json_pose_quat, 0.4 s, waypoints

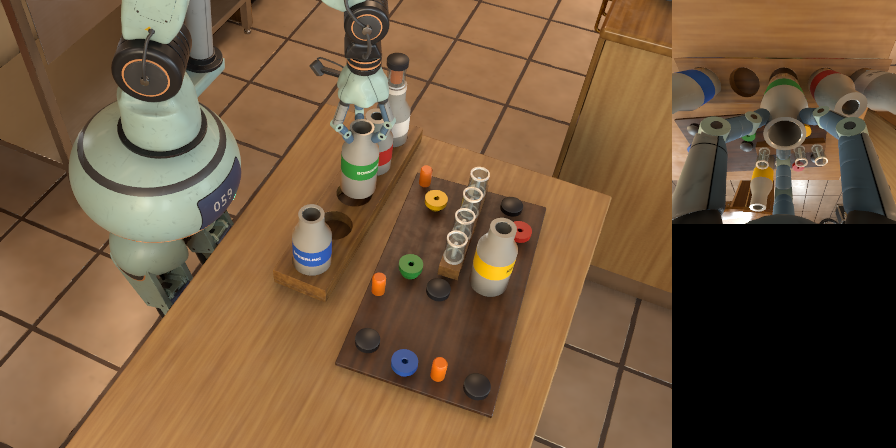R 326 144 214, 0 0 -100, 49 87 1, 39, tips 0 -27 146, 24 14 146, -25 14 146. Base. Camera 725 -801 1145, -28 59 -76, 90 44 1
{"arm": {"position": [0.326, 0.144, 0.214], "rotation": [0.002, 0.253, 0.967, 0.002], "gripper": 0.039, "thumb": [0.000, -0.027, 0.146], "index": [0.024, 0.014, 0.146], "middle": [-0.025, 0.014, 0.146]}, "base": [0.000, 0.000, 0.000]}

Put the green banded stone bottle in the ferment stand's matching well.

{"arm": {"position": [0.318, 0.144, 0.191], "gripper": 0.024, "thumb": [0.000, -0.004, 0.136], "index": [-0.002, -0.001, 0.132], "middle": [0.001, -0.002, 0.131]}}
